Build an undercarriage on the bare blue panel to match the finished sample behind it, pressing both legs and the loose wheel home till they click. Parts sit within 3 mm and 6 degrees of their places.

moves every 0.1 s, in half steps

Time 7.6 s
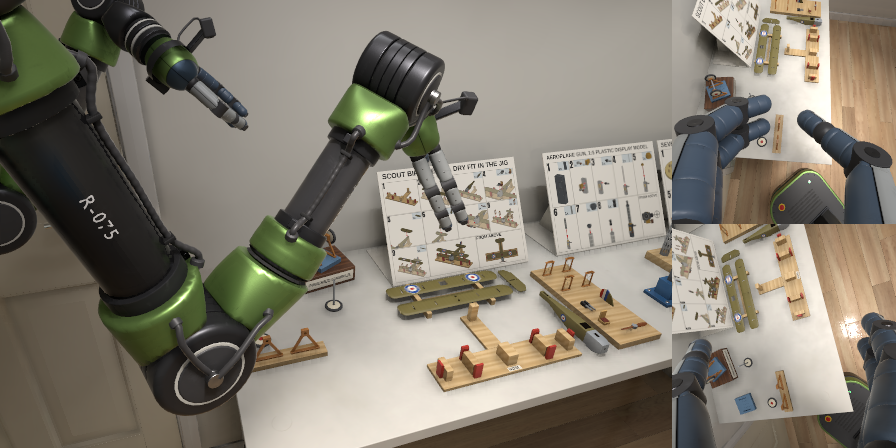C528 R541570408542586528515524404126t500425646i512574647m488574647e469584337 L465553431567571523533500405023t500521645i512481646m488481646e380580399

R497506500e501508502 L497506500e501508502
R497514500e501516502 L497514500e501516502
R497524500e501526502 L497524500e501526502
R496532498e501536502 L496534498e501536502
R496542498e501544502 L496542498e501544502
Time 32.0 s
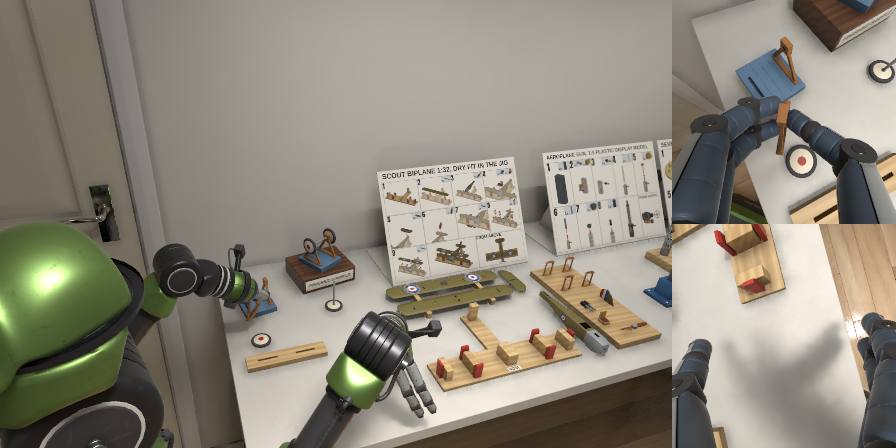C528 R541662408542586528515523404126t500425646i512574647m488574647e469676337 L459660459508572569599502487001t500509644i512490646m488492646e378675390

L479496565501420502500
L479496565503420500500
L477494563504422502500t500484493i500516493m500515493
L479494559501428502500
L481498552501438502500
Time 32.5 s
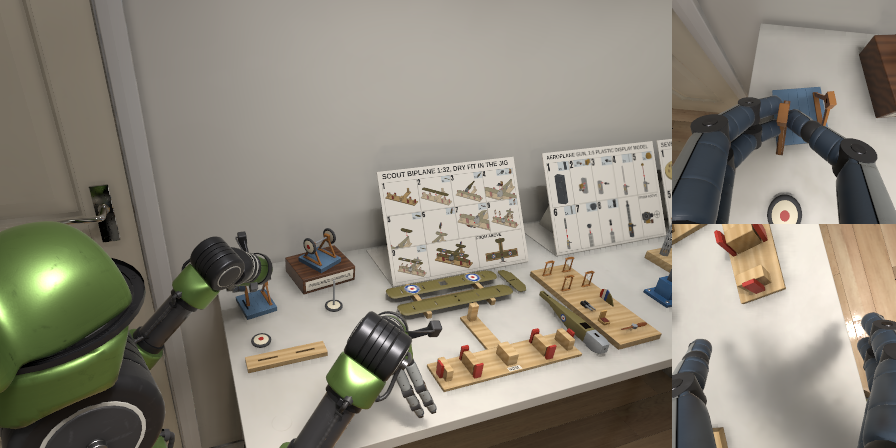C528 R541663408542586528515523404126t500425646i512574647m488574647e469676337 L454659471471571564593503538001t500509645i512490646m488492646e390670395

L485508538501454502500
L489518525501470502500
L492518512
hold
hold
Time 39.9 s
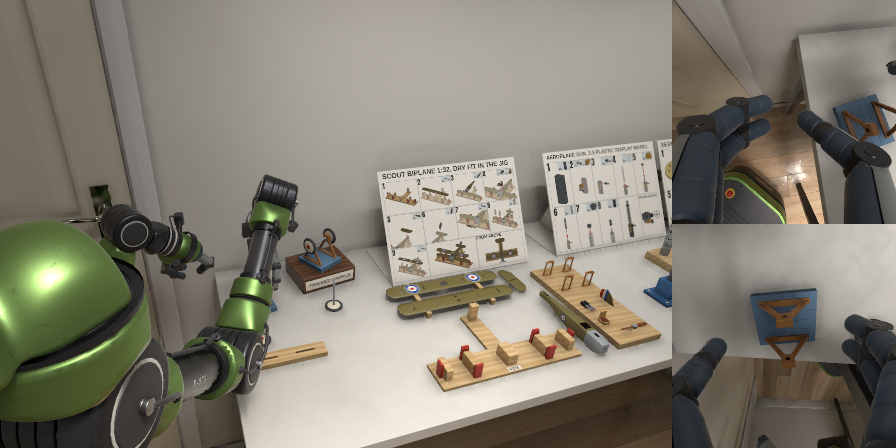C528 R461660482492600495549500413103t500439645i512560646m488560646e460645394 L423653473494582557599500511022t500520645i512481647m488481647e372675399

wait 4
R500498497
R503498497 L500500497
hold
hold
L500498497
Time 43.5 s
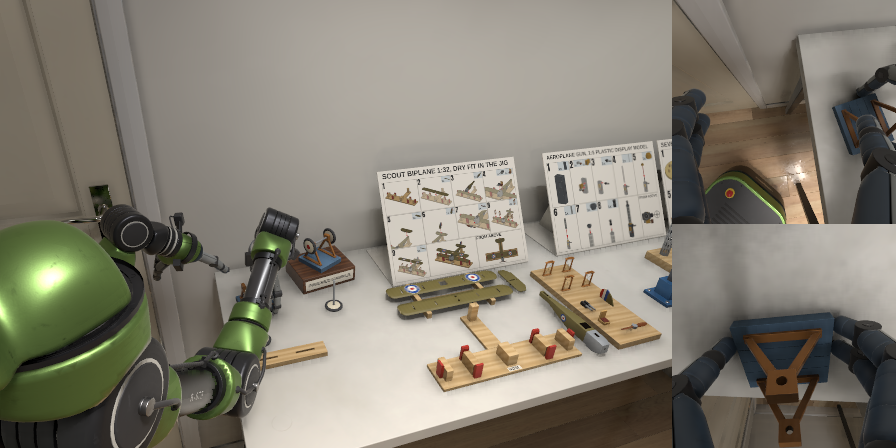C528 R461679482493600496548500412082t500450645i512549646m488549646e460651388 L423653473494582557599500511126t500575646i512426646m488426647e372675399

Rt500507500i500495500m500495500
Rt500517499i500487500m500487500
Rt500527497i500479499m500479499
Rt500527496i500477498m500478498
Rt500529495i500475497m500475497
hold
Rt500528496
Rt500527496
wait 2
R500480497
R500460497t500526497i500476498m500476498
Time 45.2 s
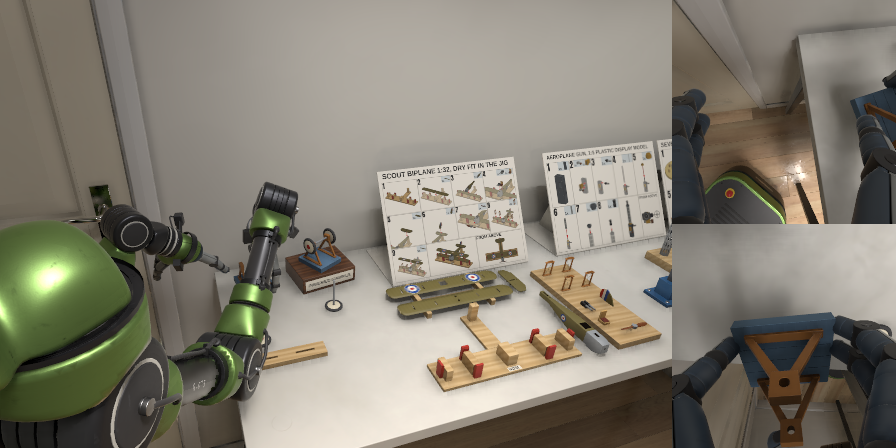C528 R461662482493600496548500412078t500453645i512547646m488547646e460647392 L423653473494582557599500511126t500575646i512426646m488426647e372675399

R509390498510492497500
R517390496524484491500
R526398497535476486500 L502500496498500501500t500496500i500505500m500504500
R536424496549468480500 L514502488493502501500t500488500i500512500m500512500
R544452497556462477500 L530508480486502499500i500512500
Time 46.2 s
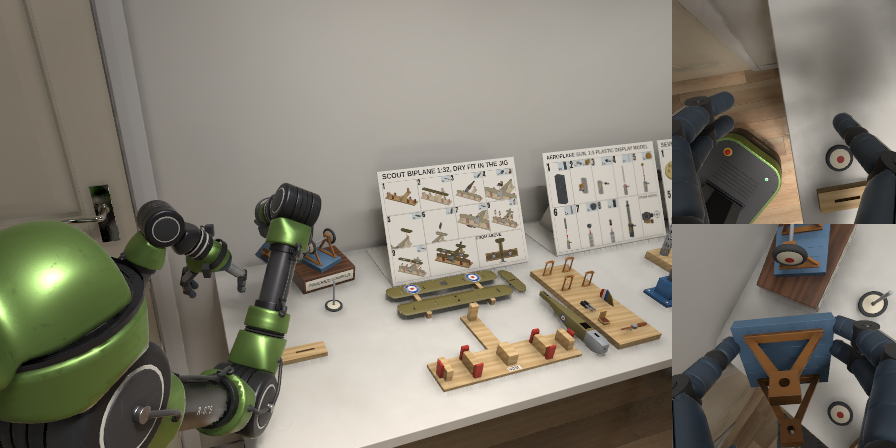C528 R476642484505583556583527452078t500453645i512547646m488547646e467655383 L442659462497594533600501507083t500551646i512452646m488450647e381671403

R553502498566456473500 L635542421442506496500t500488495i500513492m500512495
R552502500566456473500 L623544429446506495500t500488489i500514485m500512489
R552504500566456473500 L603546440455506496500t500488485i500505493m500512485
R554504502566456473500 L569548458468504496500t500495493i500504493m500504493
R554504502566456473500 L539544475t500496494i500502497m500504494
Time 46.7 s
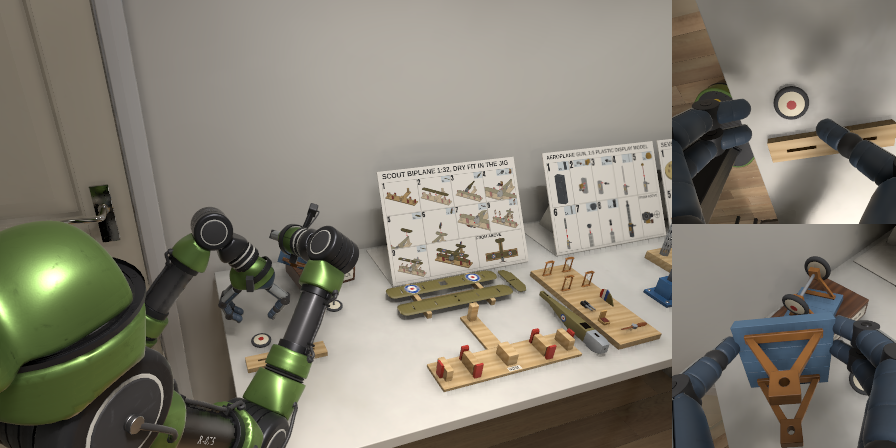C528 R486642485495550586597524491078t500453645i512547646m488547646e471663370 L463669449499600502600501503052t500535633i512466634m488466633e391665406

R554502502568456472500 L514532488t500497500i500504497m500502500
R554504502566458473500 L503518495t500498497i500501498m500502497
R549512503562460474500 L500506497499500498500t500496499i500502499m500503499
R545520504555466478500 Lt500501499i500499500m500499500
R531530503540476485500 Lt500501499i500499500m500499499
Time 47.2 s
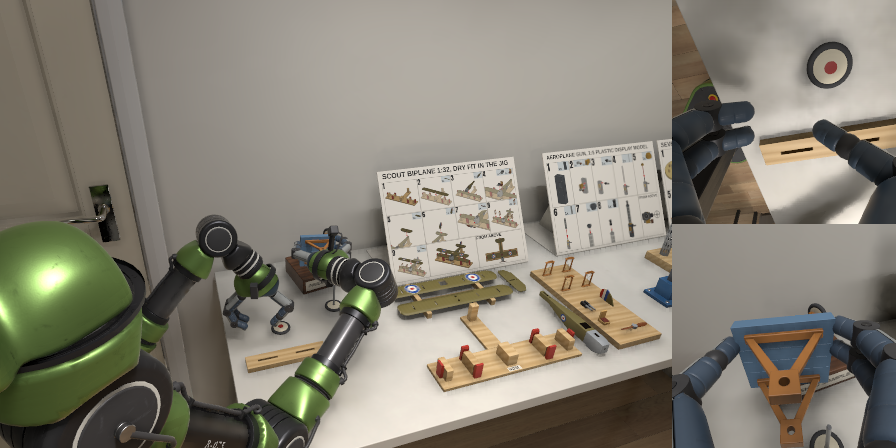C528 R496644486476515596597504524078t500453645i512547646m488547646e479662368 L465672448500600500600500503046t500532630i512469631m488469632e391666405

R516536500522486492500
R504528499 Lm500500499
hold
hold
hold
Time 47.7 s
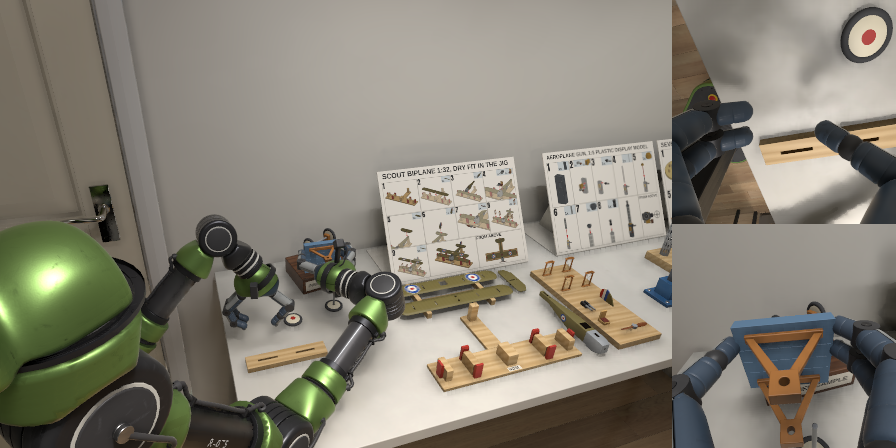C528 R497648486472509596596501528078t500453645i512547646m488547646e481661369 L465672448500600500600500503048t500533630i512468631m488468631e391666405

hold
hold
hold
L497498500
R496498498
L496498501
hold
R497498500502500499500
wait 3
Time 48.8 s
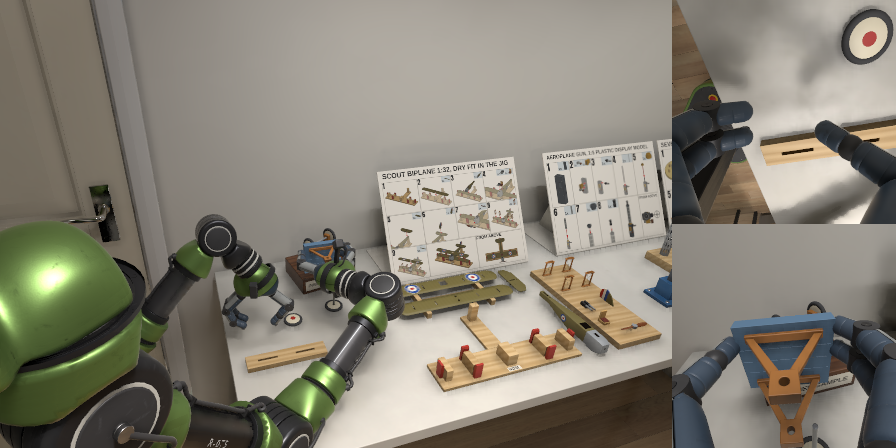C528 R497648486472509596596500528078t500453645i512547646m488547646e481661369 L464672448500600500600500503048t500533630i512468631m488468631e391666405

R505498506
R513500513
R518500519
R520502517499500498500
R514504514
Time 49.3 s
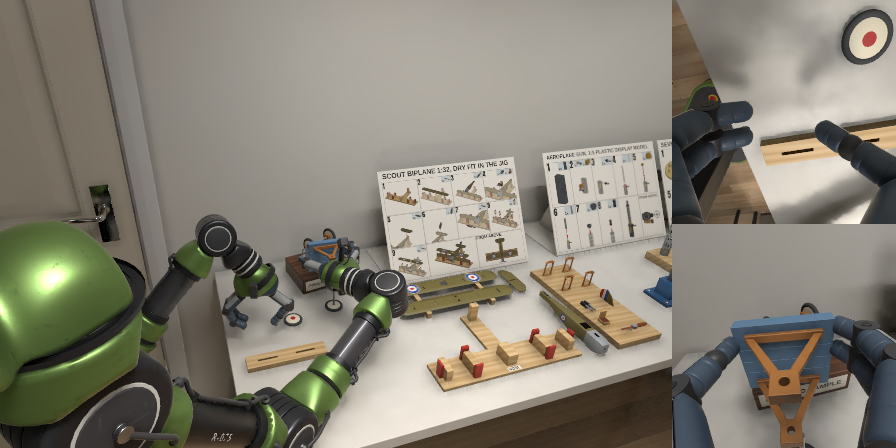C528 R500649489472509596596500528078t500453645i512547646m488547646e483658371 L464672448500600500600500503048t500533630i512468631m488468631e391666405

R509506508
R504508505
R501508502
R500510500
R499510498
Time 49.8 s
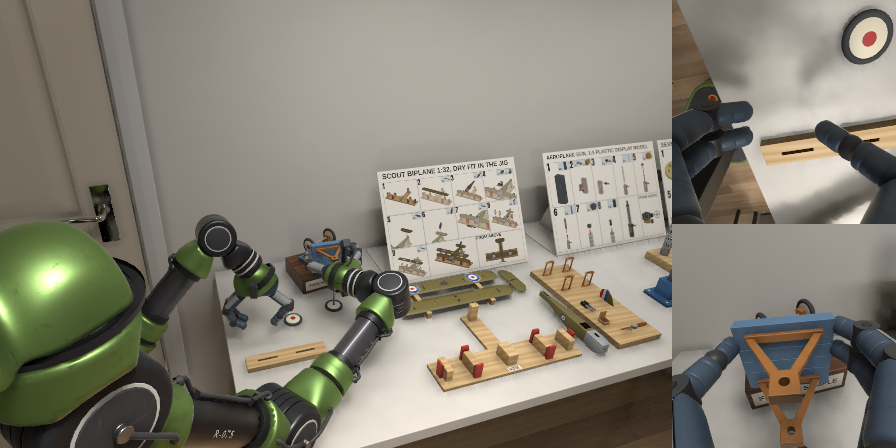C528 R501651490472509596596500528078t500453645i512547646m488547646e484657372 L464672448500600500600500503048t500533630i512468631m488468631e391666405

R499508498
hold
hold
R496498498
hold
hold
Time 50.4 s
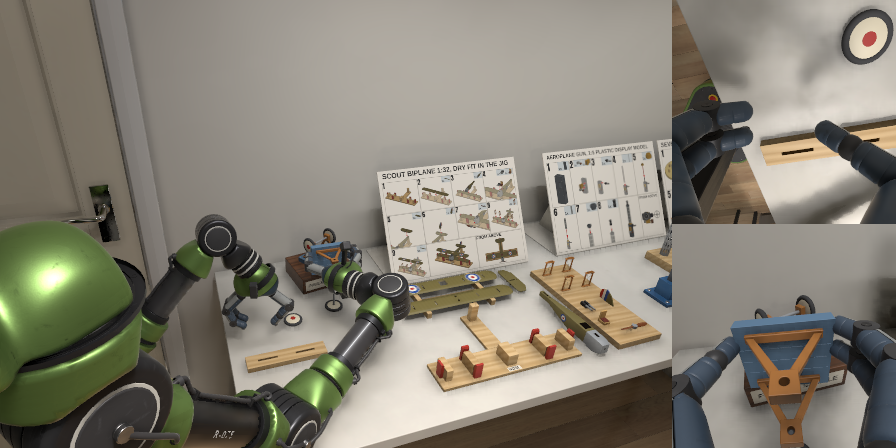C528 R501652490472509596596500528078t500453645i512547646m488547646e483657372 L464672448500600500600500503048t500533630i512468631m488468631e391666405

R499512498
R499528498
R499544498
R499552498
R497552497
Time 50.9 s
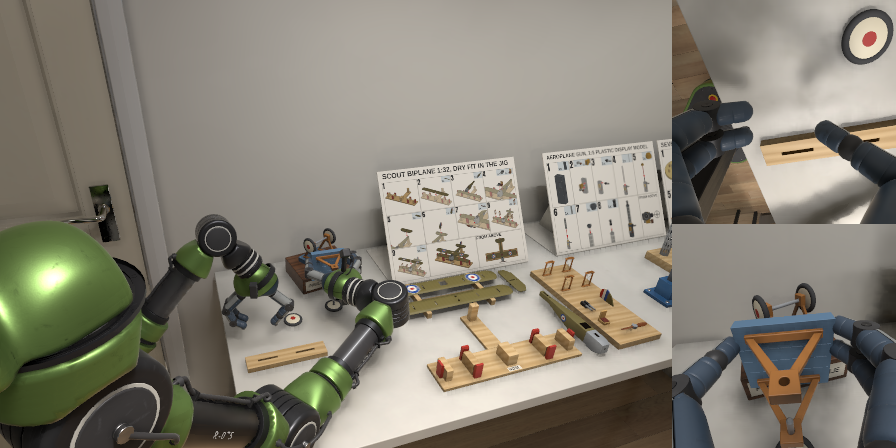C528 R501658490472509596596500528078t500453645i512547646m488547646e483657371 L464672448500600500600500503048t500533630i512468631m488468631e391666405

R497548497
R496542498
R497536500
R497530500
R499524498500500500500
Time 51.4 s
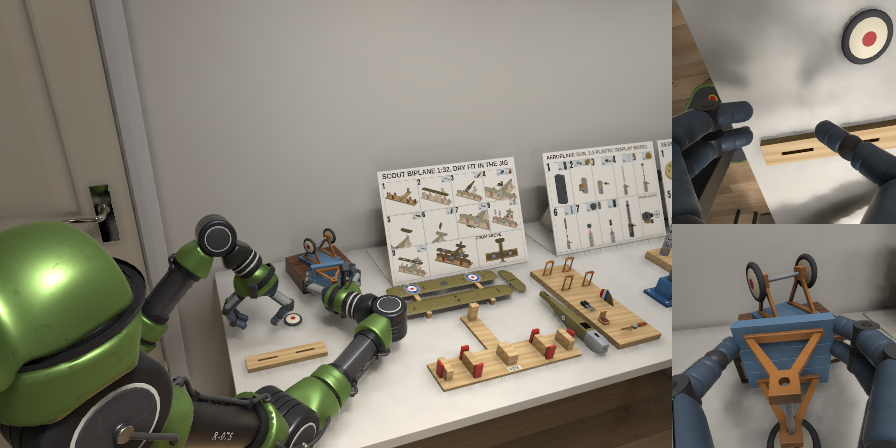C528 R501666490472509596596500528078t500453645i512547646m488547646e483658371 L464672448500600500600500503048t500533630i512468631m488468631e391666405

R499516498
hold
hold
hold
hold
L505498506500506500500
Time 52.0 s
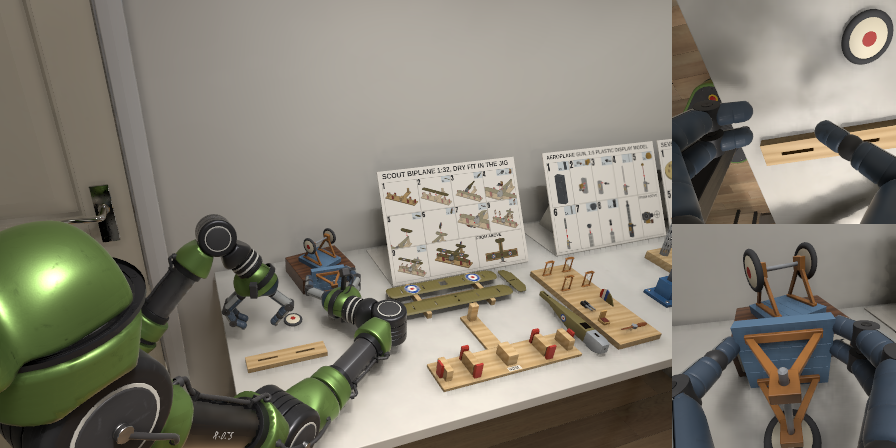C528 R501669490472509596596500528078t500453645i512547646m488547646e483657371 L464672448500600500600500503048t500533630i512468631m488468631e391666405

L513498515500514500500
L526498528500526500500
L537498542500536500500
L549498553500548500500
L557498562500556500500
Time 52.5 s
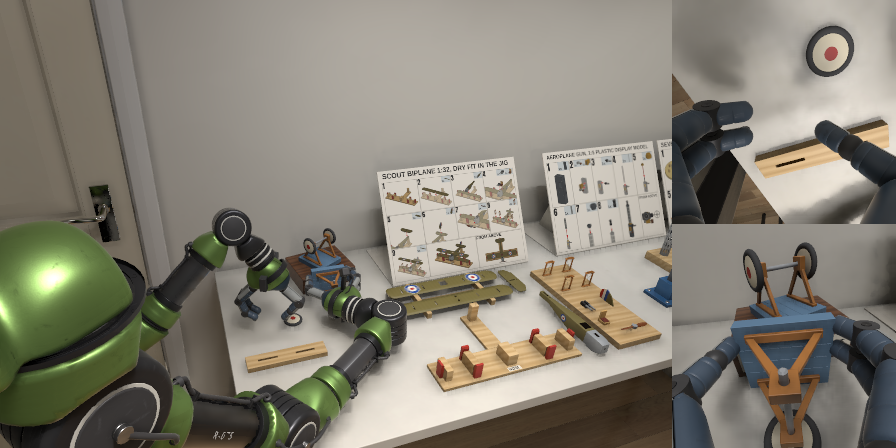C528 R501669490472509596596500528078t500453645i512547646m488547646e483657371 L471672455499600500598501482048t500533630i512468631m488468631e395661411

L557498562502556499500
L550498557500550497500
L539498543500538497500
L528496531500528497500
hold
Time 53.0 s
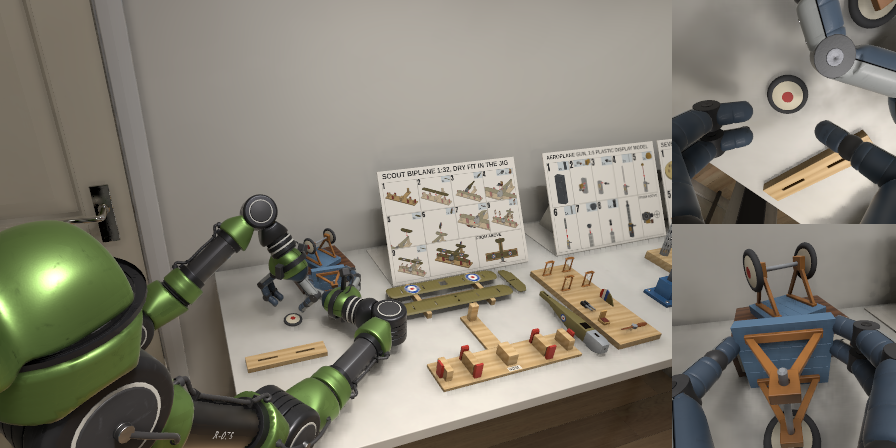C528 R501669490472509596596500528078t500453645i512547646m488547646e483658371 L480672465500600500589500455048t500533630i512468631m488468631e403650420

L506496508
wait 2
L497498500500500500500
hold
L497502500
L497512500
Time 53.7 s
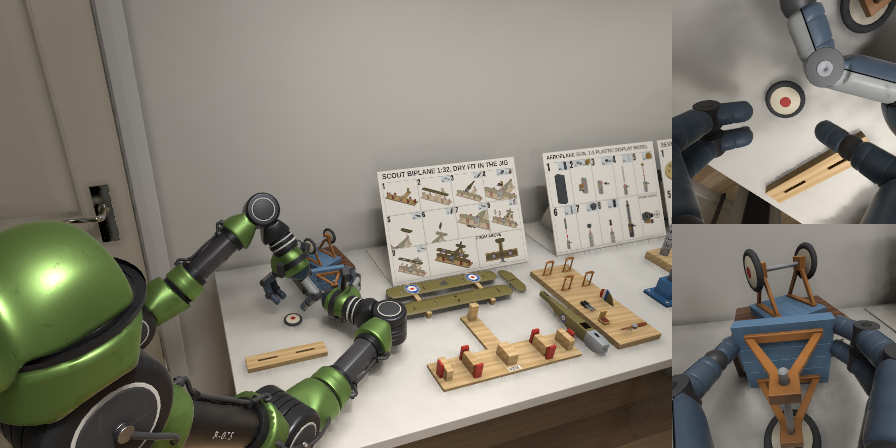C528 R501669490472509596596500528078t500453645i512547646m488547646e483658371 L480672466500600500588500453048t500533630i512468631m488468631e404649421

L497524500
L497536500
L497542500
L497540500
L497536500
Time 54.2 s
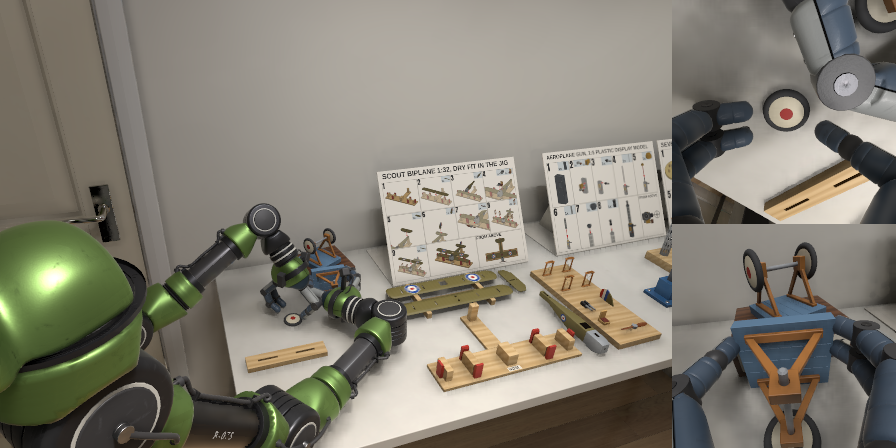C528 R501669490472509596596500528078t500453645i512547646m488547646e483658371 L480679466500600500588500453048t500533630i512468631m488468631e403651420

L499528498500500500500
L499522498
L499514498
hold
hold
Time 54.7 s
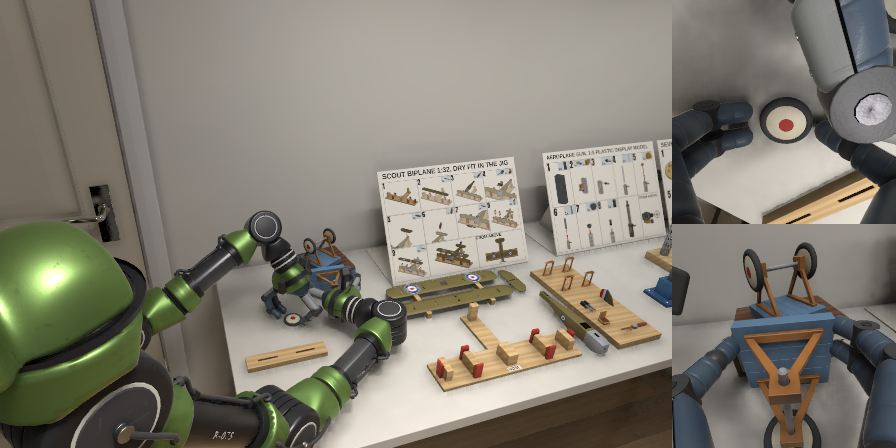C528 R501669490472509596596500528078t500453645i512547646m488547646e483658371 L480683466500600500588500453048t500533630i512468631m488468631e402652420

Lt500496500i500504500m500504500
Lt500492500i500507500m500507500
Lt500497499i500502499m500502499
Lt500497500i500503500m500503500
Lt500495500i500505500m500505500
Lt500495500i500505500m500505500
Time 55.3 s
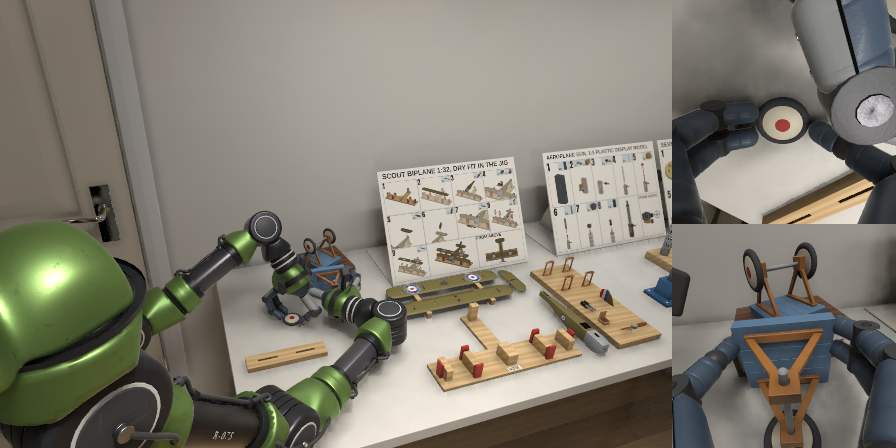C528 R501669490472509596596500528078t500453645i512547646m488547646e483658371 L480683466500600500588500453037t500527629i512473631m488473630e402652420

Lt500498500i500502500m500505500
Lt500498499i500502499m500501499
Lt500496498i500503498m500502499
hold
Li500504499m500503499
hold
Lt500497499i500504499m500503499
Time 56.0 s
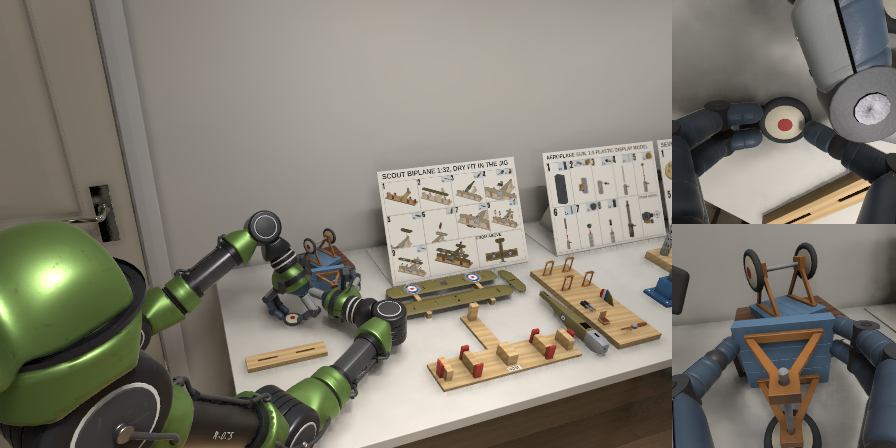C528 R501669490472509596596500528078t500453645i512547646m488547646e483658371 L480683466500600500588500453031t500523628i512475631m488476630e402652420

Lt500496499m500503499
Li500505499m500504499
Lt500495498i500505498
Li500506498m500505498
hold
L497494500
L497484500
L499466498
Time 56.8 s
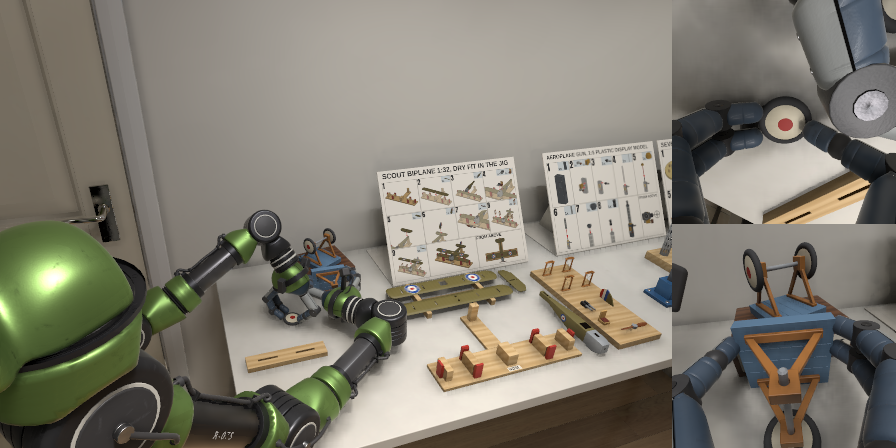C528 R501669490472509596596500528078t500453645i512547646m488547646e483658371 L480682466500600500588500453031t500524628i512476631m488476630e402652420

L499444498
L500412500500498500500
L507386505500492500500
L525376518500476500500
L545384532500456500500
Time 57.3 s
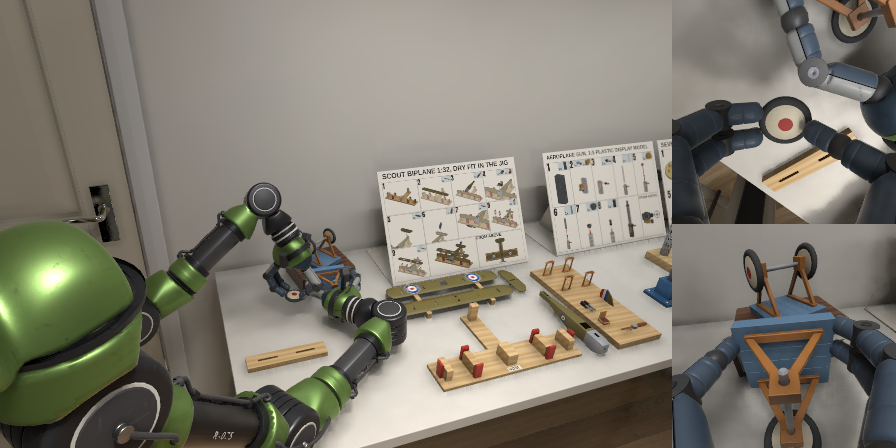C528 R501669490472509596596500528078t500453645i512547646m488547646e483658371 L482664467500600500591500459031t500524628i512476631m488476630e406646423

L563410547499438498500
L573436553500426497500
L579456557502420496500
L580470555502420496500
L573490543502428496500
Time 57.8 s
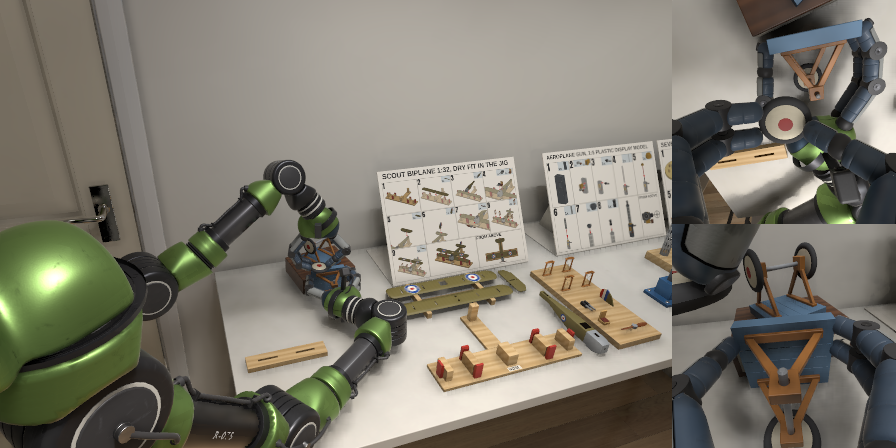C528 R501669490472509596596500528078t500453645i512547646m488547646e483658371 L497653478501600499600500507031t500524628i512476631m488476630e416632427

L563512528502442496500
L545530510503460497500t500494498
L526538497
L511530491
hold
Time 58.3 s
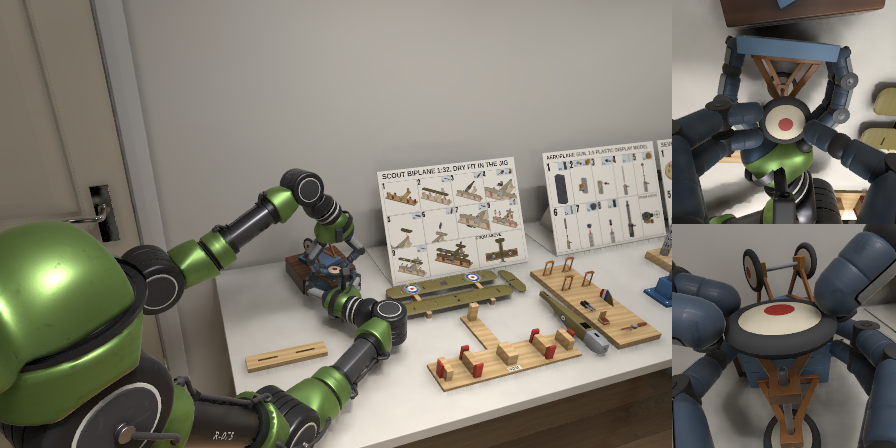C528 R501669490472509596596500528078t500453645i512547646m488547646e483658371 L505658480502600500596498529030t500524629i512476631m488476630e420627426

hold
L497502497502500499500
hold
hold
L496502498503500497500
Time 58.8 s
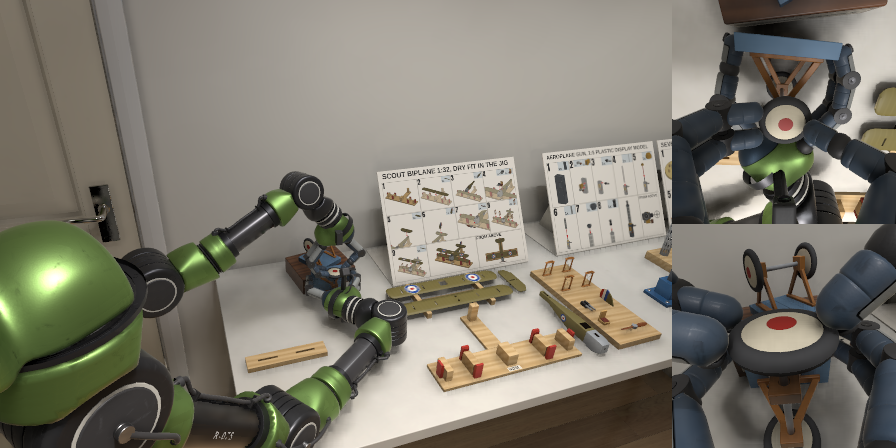C528 R501669490472509596596500528078t500453645i512547646m488547646e483658371 L505659479502600501596498529030t500524629i512476631m488476630e419628425

L495508497506500498500
L495512494507500496500
L495514494507500496500
L495514497
L496516498
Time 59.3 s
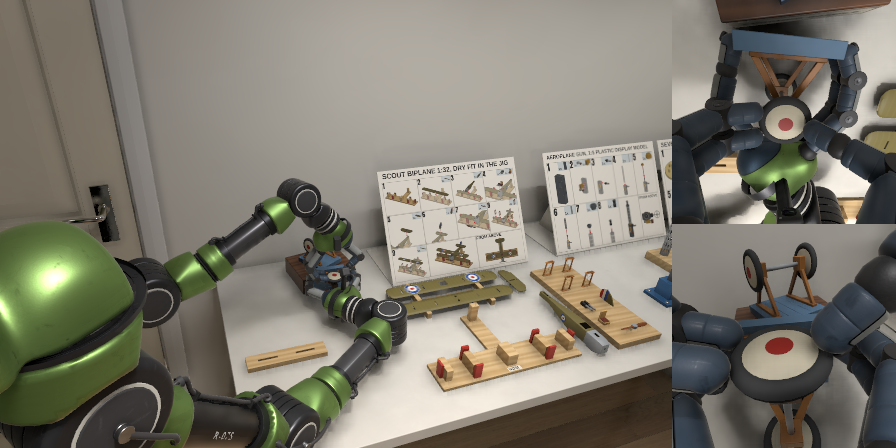C528 R501669490472509596596500528078t500453645i512547646m488547646e483658371 L504661479504600505596495529030t500524629i512476631m488476630e418632423

L497514500
L497514500
hold
hold
hold
hold
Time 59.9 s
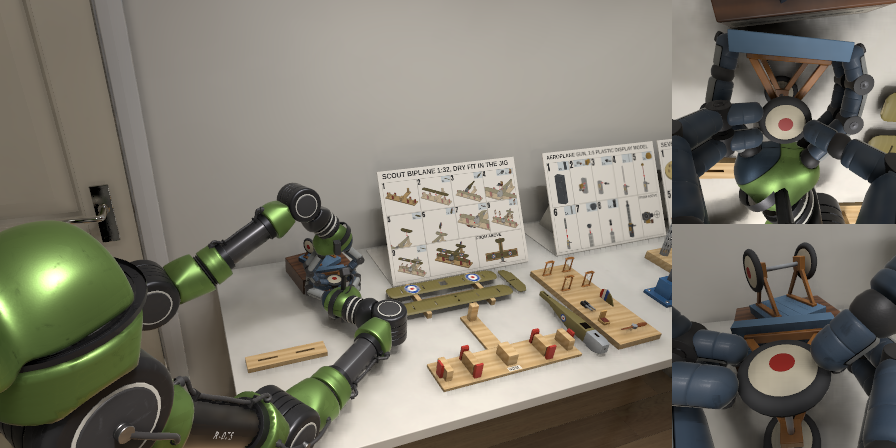C528 R501669490472509596596500528078t500453645i512547646m488547646e483658371 L504664479504600505596495529030t500524629i512476631m488476630e418633423

L496504498t500490495i500508496m500506498
L496508498i500509496m500507498
L496514498t500489495
L497516500
L497520500t500489494
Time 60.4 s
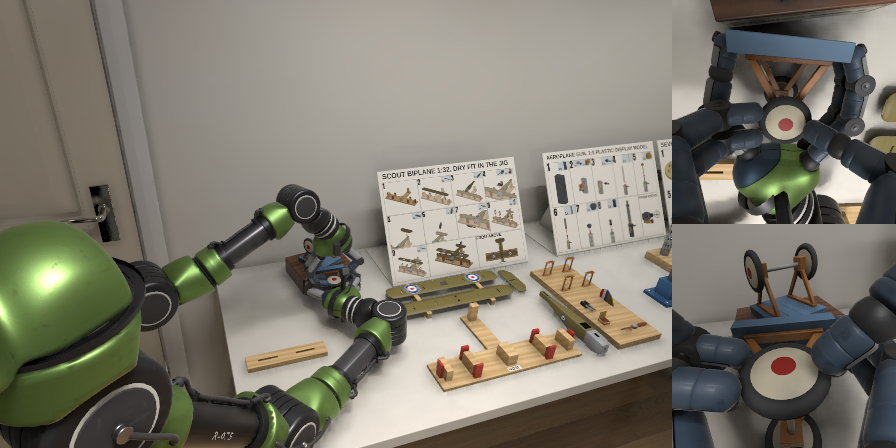C528 R501668490472509596596500528078t500453645i512547646m488547646e483658371 L504664479505600506596494529030t500524629i512476630m488476630e417634423

L497524500
L497526500i500510496m500508498
L496522498t500488494i500511496m500509498
L496514498t500487494m500511496
L496506498i500512496
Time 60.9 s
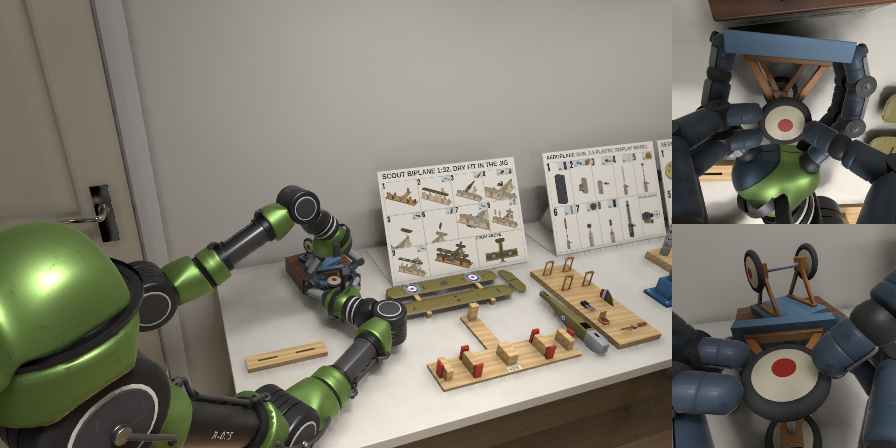C528 R501668490472509596596500528078t500453645i512548646m488548646e483657372 L505665479505600506596494529031t500523627i512475630m488476630e417634423

Rt500527497i500476497m500476497 L496498498
L496494498
L496492498
hold
hold
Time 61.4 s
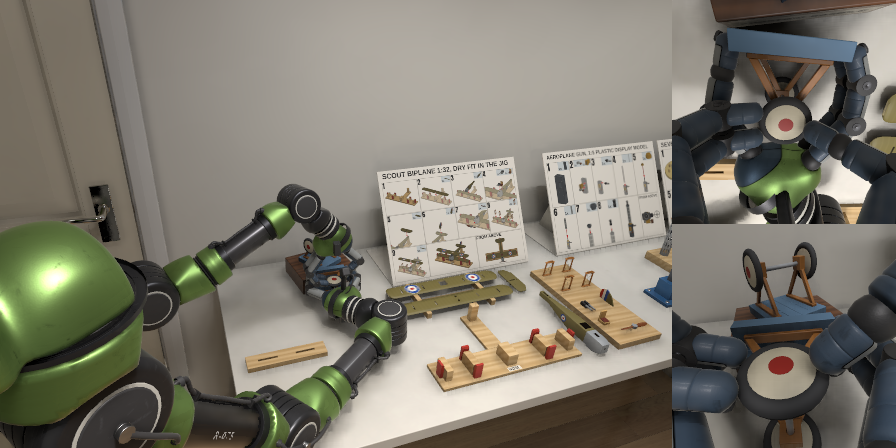C528 R501669490472509596596500528078t500452645i512547646m488547646e483658371 L504664479504600505596495529031t500524628i512476630m488476630e417634423

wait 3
Lt500493497i500506498m500505498
Lt500500499i500501500m500501500
Lt500502500i500498500m500498500
Lt500503500i500497500m500497500
Lt500504500i500495500m500495500
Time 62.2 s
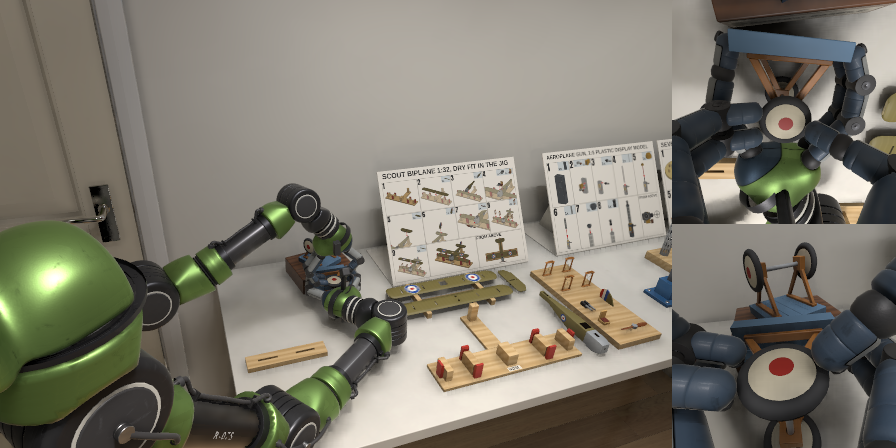C528 R501669490472509596596500528078t500452645i512547646m488547646e483658371 L504664479504600505596495529033t500525628i512475630m488475630e417634423

Lt500506501i500494500m500494500
Li500496500
Lt500504501
Lt500502501
hold
L497490500
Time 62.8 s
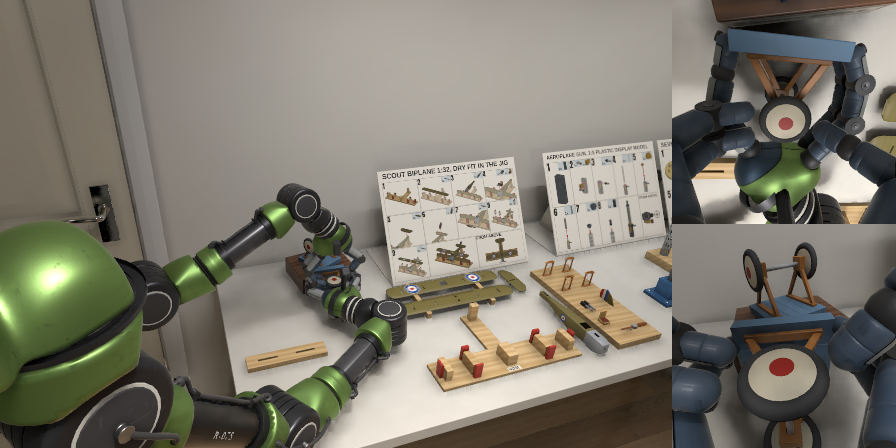C528 R501669490472509596596500528078t500452645i512547646m488547646e483658371 L504664479504600505596495529045t500532629i512469631m488469630e417634423

L499474498
L496450501
L493426504503504500500
R496488498 L477404514508510501500
R496472498 L461390528516520500500
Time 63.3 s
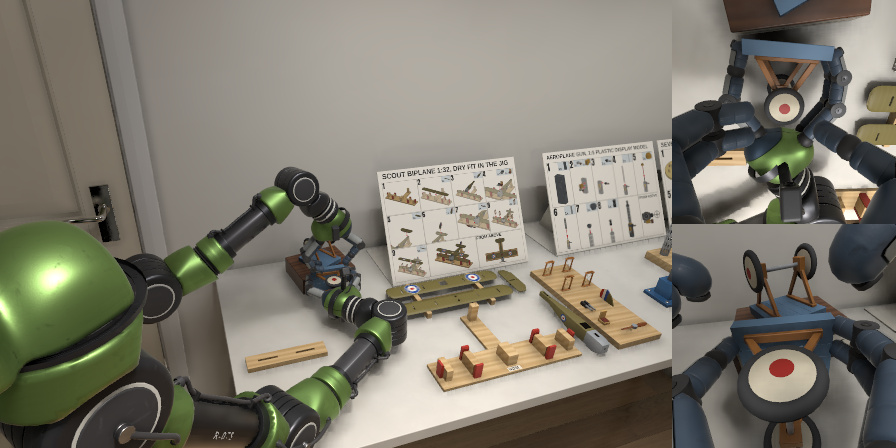C528 R501668490472509596596500528078t500452645i512547646m488547646e483658371 L503652480504600507596494526045t500532629i512469631m488469630e419631424

R496450498 L439382543524532501500
R496430498 L423380554530540498500
R493414498494504502500 L414380562534544500500
R485404497487510506500 L410380564536546499500
R471412493473518512500 L409380566537548500500
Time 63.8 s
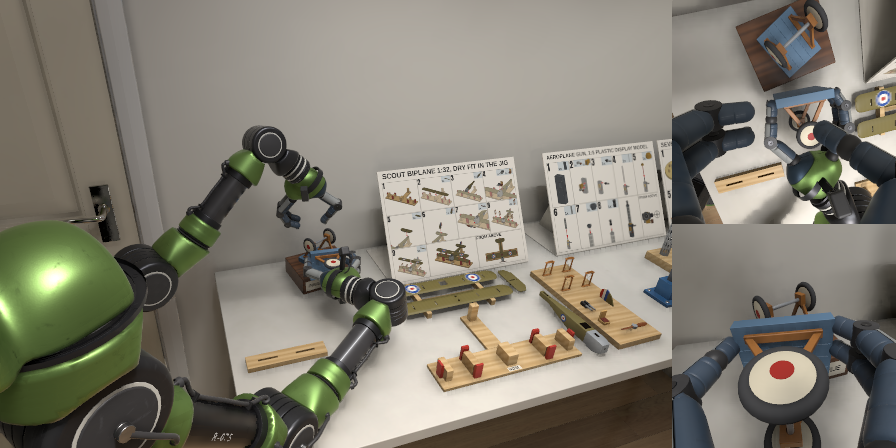C528 R500654490475513596597503525078t500452645i512547646m488547646e482658371 L489630492509596526600491498045t500532629i512469631m488469630e415629430

R455434490460528518500 L409380566537548500500
R446458488448536522500 L409380566537548500500
R440478488442540525500 L409382566536548499500
R439484489441542526500 L414388562534544500500
R439490489438544526500 L422398557531540500500
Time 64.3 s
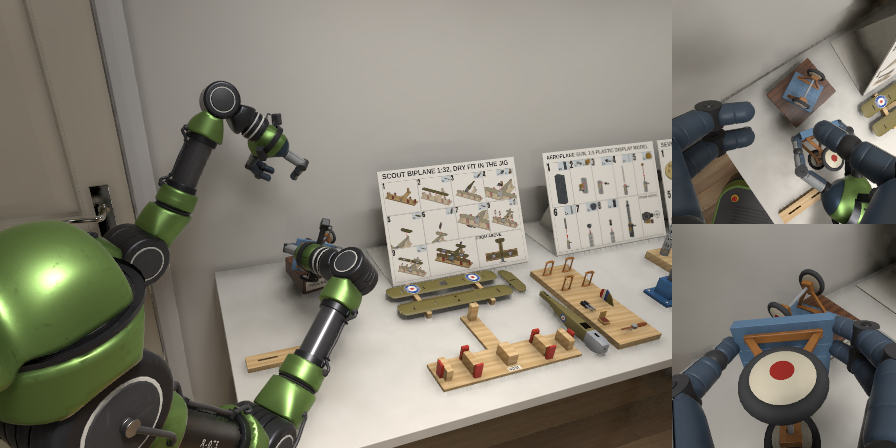C528 R491648488493544590598521497078t500452645i512547646m488547646e474663369 L472607505521587544594496465045t500532629i512469631m488469630e408624441

R439490489438544526500 L436418545526534499500
R440492488437544527500 L453438534518526500500
R441490489437544527500i500478498m500478498 L468458521513516500500
R441490489437544527500
R443492491437544527500
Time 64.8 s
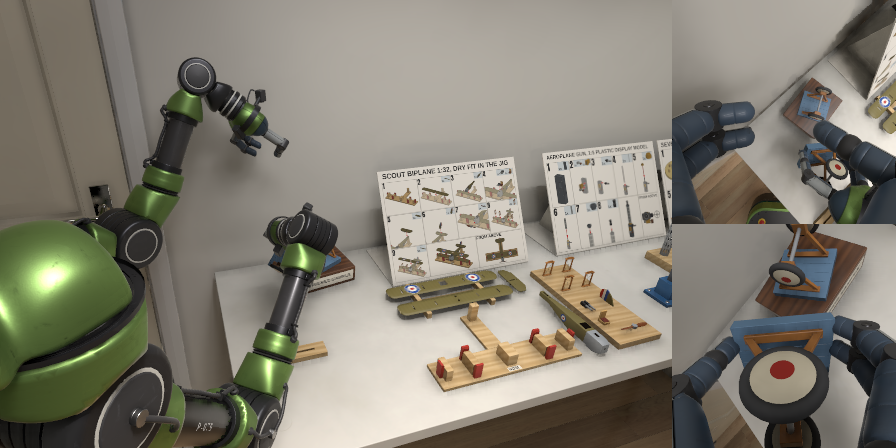C528 R480648486505577563587528459078t500452645i512547646m488547646e468660376 L465597511528582550588500452045t500532629i512469631m488469630e403618447

R443492491438544526500
R443494491438544526500
R443494491438544526500
R443500491438542526500
R447512492440540524500
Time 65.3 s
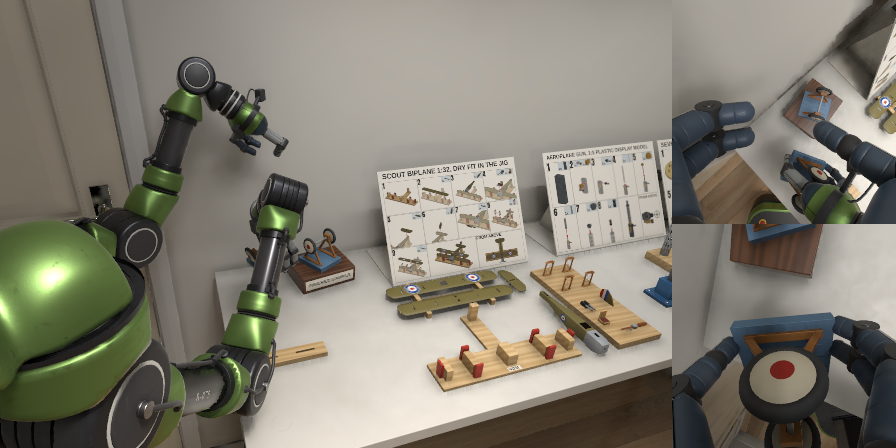C528 R469648484503597525566517427078t500452645i512547646m488547646e464650388 L464597511528582550588500452045t500532629i512469631m488469630e403618448

R452532493445536522500
R461554494453532519500
R469570494465524514500
R479578494476518509500
R488576495487510506500
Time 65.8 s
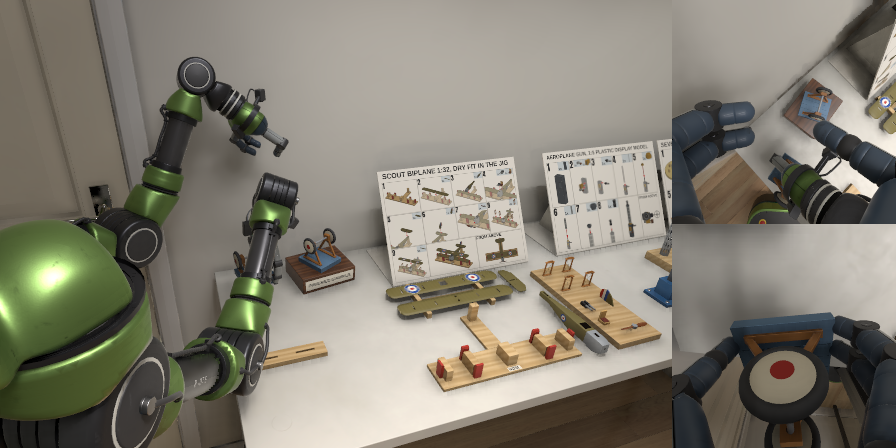C528 R462660483494600498550501413078t500452645i512547646m488547646e461645394 L464597511528582550588500452045t500532629i512469631m488469630e403618448

R492570496493506504500
R495562497
R496554498498502501500
R497550497
R500546497
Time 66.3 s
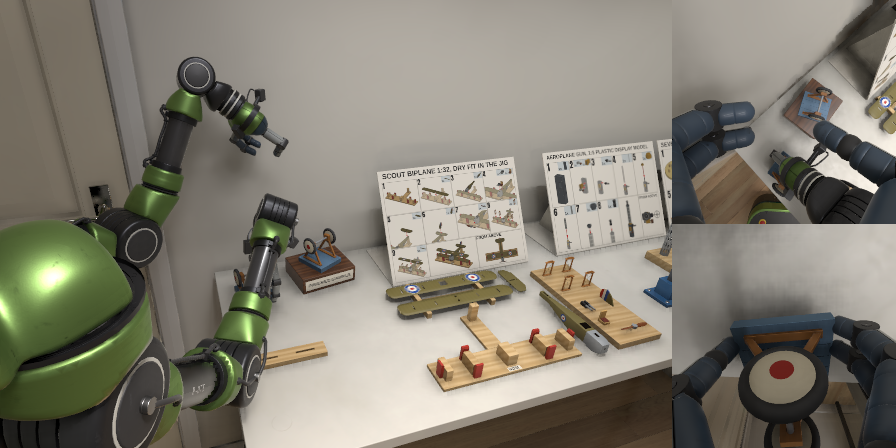C528 R461672482493600495548499412078t500452645i512547646m488547646e460649391 L464597511528582550588500452045t500532629i512469631m488469630e403618448

R500542497
R500540497
R500532497
hold
R499506498
